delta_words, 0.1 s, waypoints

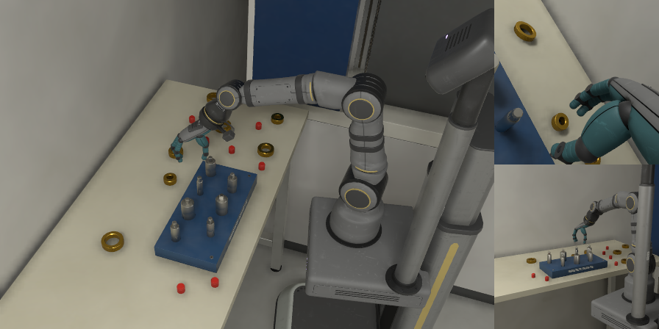R -120 998 1069, 1 100 0, -100 1 -3, 48, tips 12 9 104, 20 70 105, 5 70 105. Base. Camera 1118, 2 69 72, 100 -2 0

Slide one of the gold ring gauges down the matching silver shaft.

R left 44 down 40 away 17 cw 1 tipleft 1 open 1t500500500i500500500m500500500
